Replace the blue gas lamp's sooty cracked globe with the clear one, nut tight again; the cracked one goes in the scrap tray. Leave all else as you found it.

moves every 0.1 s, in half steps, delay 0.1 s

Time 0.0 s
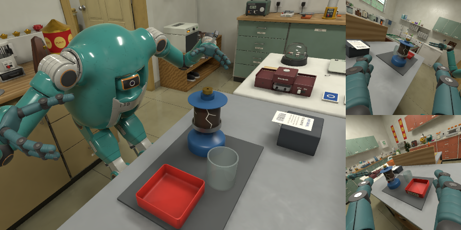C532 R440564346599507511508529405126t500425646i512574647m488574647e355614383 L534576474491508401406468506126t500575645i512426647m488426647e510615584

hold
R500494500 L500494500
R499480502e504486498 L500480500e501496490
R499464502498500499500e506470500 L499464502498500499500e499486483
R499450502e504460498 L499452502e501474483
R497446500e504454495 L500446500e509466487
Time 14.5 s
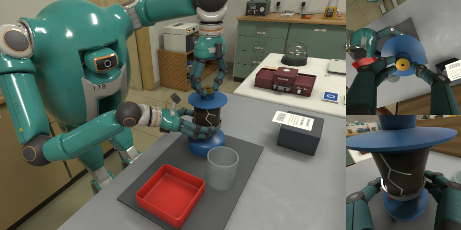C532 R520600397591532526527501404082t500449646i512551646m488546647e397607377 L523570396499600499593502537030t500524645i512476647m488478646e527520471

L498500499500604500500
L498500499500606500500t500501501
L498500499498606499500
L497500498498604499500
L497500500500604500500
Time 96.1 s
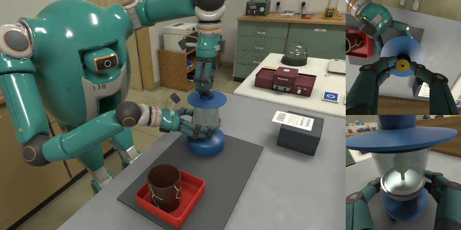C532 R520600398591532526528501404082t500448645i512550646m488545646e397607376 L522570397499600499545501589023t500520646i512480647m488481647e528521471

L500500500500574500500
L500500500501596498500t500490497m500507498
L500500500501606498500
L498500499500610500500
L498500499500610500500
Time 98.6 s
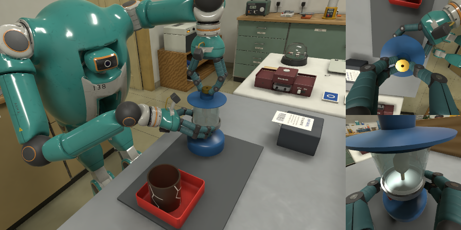C532 R520600398591532526528501404082t500448646i512550646m488544646e397607376 L522570397499600499416500555020t500519645i512481646m488483646e528527470

L502500501498606499500
L500500500500590500500
L500500500501570498500
L500500500500540500500
L500500500500514500500
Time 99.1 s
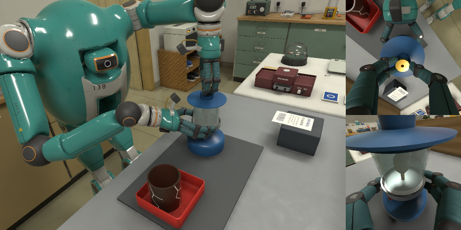C532 R520600398591532526528501404082t500448646i512550646m488544646e397607376 L522570397499600499488501599020t500519645i512481646m488483646e528528470

hold
hold
L500500500500498500500t500493497i500506498m500505498
L500500500500496500500t500499500i500501500m500501500
L500500500500492500500t500502500i500499500m500499500
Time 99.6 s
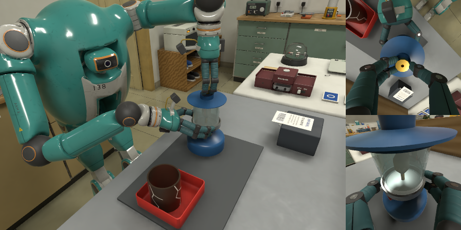C532 R520600398591532526528501404082t500448646i512550646m488544646e397607376 L522570397499600499495501600020t500519645i512481646m488483646e528528470

L500500500500482500500t500503500i500497500m500497500
L498500499500456500500t500503500i500496500m500496500
L498500499500430500500t500503500
L497500500500410500500
L497500500500400500500t500502500
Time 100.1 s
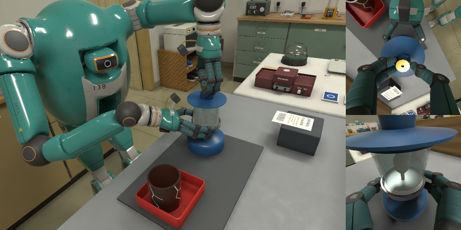C532 R520600398591532526528501404082t500448646i512550646m488544646e397607376 L522570397499600499463501593028t500523645i512477647m488478646e528528470

L498500499500396500500m500498500
L500500497499394502500
L500498497499394502500
L501498498500394500500
L500500500500396500500i500499500
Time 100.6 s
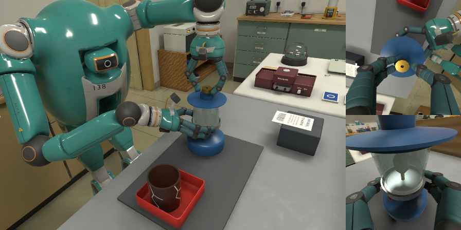C532 R520600398591532526528501404082t500448646i512550646m488544646e397607376 L522570397499600499402499522031t500525645i512476647m488476646e528527470

L500500500500396500500e499490502
L501500498502394501500t500501500
L501498498499394502500
L500502497499394502500
L501500498500396500500
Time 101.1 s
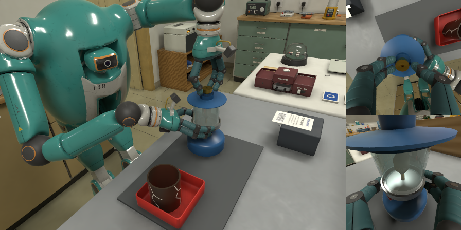C532 R520600398591532526528501404082t500448646i512550646m488544646e397607376 L522570396499600499428499431033t500525645i512476647m488476646e528525470

L501500498502396501500
L503500500500396500500
L502500501500394500500
L502498501500394500500
L502498501500396500500
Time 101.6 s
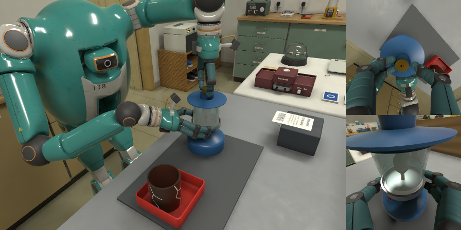C532 R520600398591532526528501404082t500448646i512550646m488544646e397607376 L522570396500600499508499400033t500526646i512476647m488476646e528525470

L502500501500394500500
L502500501500394500500
L502500501499396502500
L500500500499396502500
L499500502502396501500
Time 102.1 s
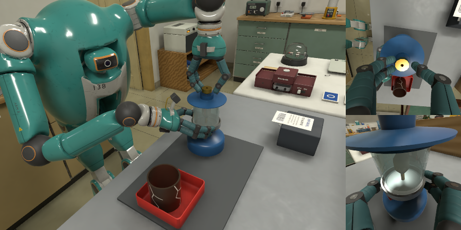C532 R520600398591532526528501404082t500448646i512550646m488544646e397607376 L523570396500600499592500461033t500526646i512476647m488476646e528524470

L499500502502394501500
L500500503500394500500
L500500503500394500500
L499498502500398500500
L499498502500412500500
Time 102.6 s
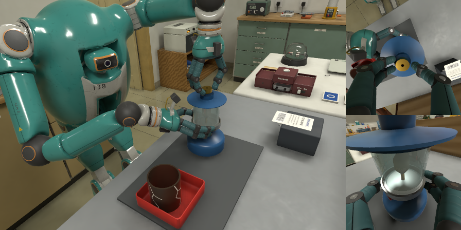C532 R520600398591532526528501404082t500448646i512550646m488544646e397607376 L523570397500600500584501555033t500526646i512476647m488476646e528523471

L499500502500432500500e499488504
L500500500500462500500
hold
hold
hold
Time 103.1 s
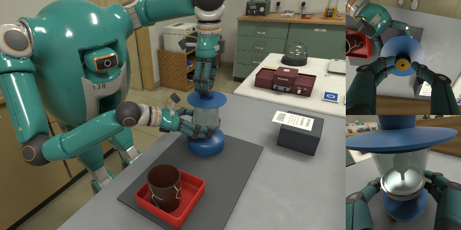C532 R520600398591532526528501404082t500448646i512550646m488544646e397607376 L522570397500600500546500589033t500526646i512476647m488476646e528521471

L499502502499498502500t500495500i500505500m500505500
L497502500499494502500
Lt500495500i500505500
L498500499500498500500t500495500i500505500m500505500
Lt500500499i500505500m500505500
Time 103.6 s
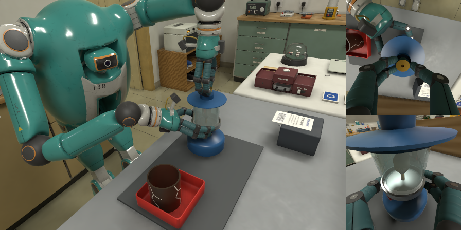C532 R520600398591532526528501404082t500448646i512550646m488544646e397607376 L522570397499600499544501590025t500522646i512480647m488480646e528521471

Li500505500m500501500
L500502500500512500500t500495498i500502499m500502499
L502502501500534500500t500488497i500505498m500505498
L502500501500562500500t500483495i500509496m500509497
L501500498498588499500t500483494i500511495m500511496
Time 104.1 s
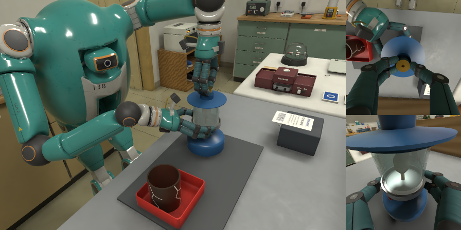C532 R520600398591532526528501404082t500448646i512550646m488544646e397607376 L522570397499600499559501581022t500521645i512482647m488482646e528521471

L500500497498604499500i500512495
L500500497498608499500
L500500497500608500500i500512496
L500500497501610498500
L498500499498610499500
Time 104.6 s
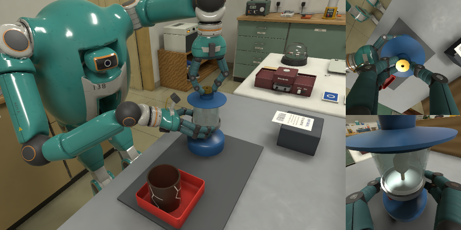C532 R520600398591532526528501404082t500448646i512550646m488544646e397607376 L522570397499600499600501508021t500520645i512482646m488482646e528523471

L498500499498610499500
L498500499498608499500
L497500498501610498500
L497500498501610498500
L497500498498610499500
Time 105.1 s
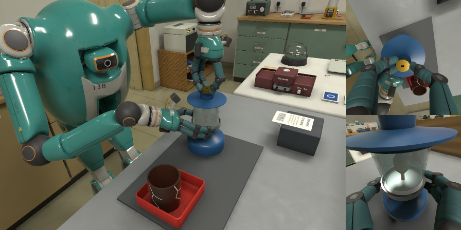C532 R520600398591532526528501404082t500448646i512550646m488544646e397607376 L522570396499600499549500413021t500520645i512482646m488482646e528524470

L498500499498608499500
L497500500500610500500
L497500500500610500500
L497500500498610499500
L497500500498608499500
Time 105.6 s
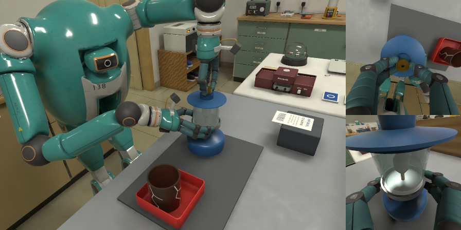C532 R520600398591532526528501404082t500448646i512550646m488544646e397607376 L522571396499600499451499413021t500520645i512482646m488482646e528525470

L497500500500608500500
L499500502500610500500
L499500502498610499500
L499500502498608499500
L500500500500610500500
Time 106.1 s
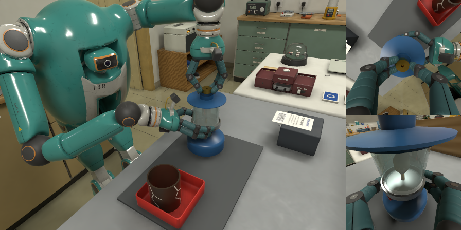C532 R520600397591532526527501404082t500448646i512550646m488544646e397607376 L522571397499600499401499486021t500520645i512482646m488482646e528526470

L500500500500610500500
L502500501498608499500
L502500501498610499500
L502500501501610498500
L500500500501598498500
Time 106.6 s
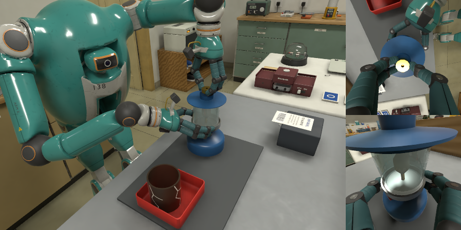C532 R520600398591532526528501404082t500448646i512550646m488544646e397607376 L522571397499600499445500583021t500520645i512482646m488482646e528527471

L500500500500582500500
L500500500500556500500
L500500500500526500500
hold
hold
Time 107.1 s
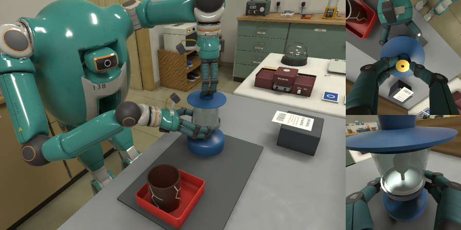C532 R520600398591532526528501404082t500448646i512550646m488544646e397607376 L522571397499600499495501600021t500520645i512482646m488482646e528528470

L500500500500496500500t500489496i500509497m500508497
L500500500500494500500t500496499i500503499m500503499
L500500500500492500500t500501500i500499500m500499500
L500500500500484500500t500502500i500498500m500498500
L500500500500458500500t500503500i500496500m500497500
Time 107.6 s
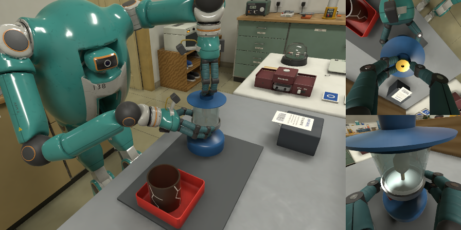C532 R520600398591532526528501404082t500448646i512550646m488544646e397607376 L522571397499600499490501599023t500521646i512481647m488481646e528527470

L500500500500430500500t500503500i500496500m500497500
L498500499500410500500
L498500499499402502500i500497500m500498500
L498500499499398502500m500498500
L500500500500396500500t500501500
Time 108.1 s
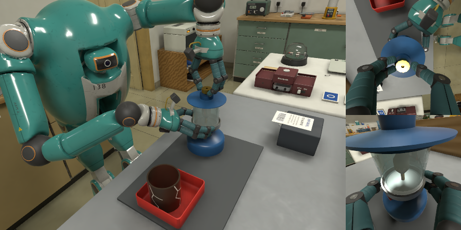C532 R520600398591532526528501404082t500448646i512550646m488544646e397607376 L522571397499600499425500566031t500525646i512477647m488477646e528527470

L500500500502398501500
L500498500502398501500
L500498500500396500500
L498500499500396500500
L501500498500398500500
